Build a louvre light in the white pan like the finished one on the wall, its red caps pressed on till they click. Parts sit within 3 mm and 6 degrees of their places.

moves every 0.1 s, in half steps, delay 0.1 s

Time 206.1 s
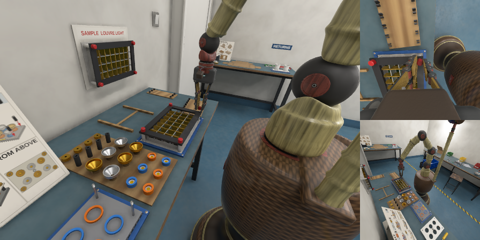C531 R530588425500600500594500465015e570436376

R502512496
R503510499
R502510501
hold
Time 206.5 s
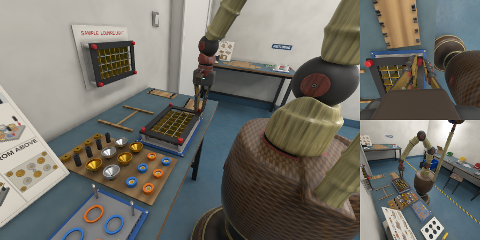C531 R530591425500600500594500465015e569438377

R501500498
hold
hold
R501498498500502500510
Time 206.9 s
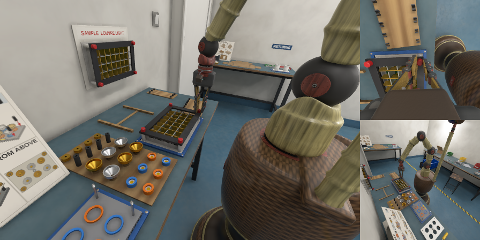C531 R530592425500600500594500465015e568438377

R501498498499502502507
R501498498499500502500
hold
hold
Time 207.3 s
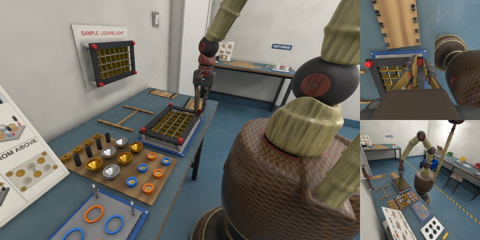C531 R530592425499600499593500464017e569438377

hold
hold
R502492501
R502486501
